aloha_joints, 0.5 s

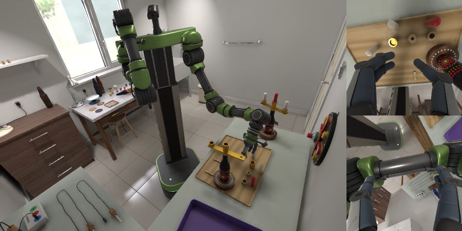R joints -5 78 127 -3 115 2, 276 -199 1448, 0 0 -100, 100 0 0, 126, tips 0 -75 146, 12 74 147, -12 74 147. L joints 15 30 76 39 -99 105, 649 306 914, -1 2 -100, 36 -93 -2, 40, tips 0 29 146, 12 -28 147, -12 -28 146. Torso joints 643. Base. Camera 1209 -219 1662, -83 17 -53, 28 95 -13
[0.266, 0.532, 1.323, 0.686, -1.728, 1.834, 0.32, 0.000, 0.029, 0.146, 0.012, -0.028, 0.147, -0.012, -0.028, 0.146, -0.082, 1.369, 2.216, -0.058, 2.001, 0.038, 1.00, 0.000, -0.075, 0.146, 0.012, 0.074, 0.147, -0.012, 0.074, 0.147, 0.643, 0.000, 0.000, 0.000]

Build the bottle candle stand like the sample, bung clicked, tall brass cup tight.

[0.347, 0.590, 1.025, 0.694, -1.677, 1.503, 0.31, 0.000, 0.029, 0.146, 0.012, -0.028, 0.147, -0.012, -0.027, 0.146, -0.081, 1.369, 2.217, -0.058, 2.001, 0.038, 1.00, 0.000, -0.075, 0.146, 0.012, 0.074, 0.147, -0.012, 0.074, 0.147, 0.643, 0.000, 0.000, 0.000]
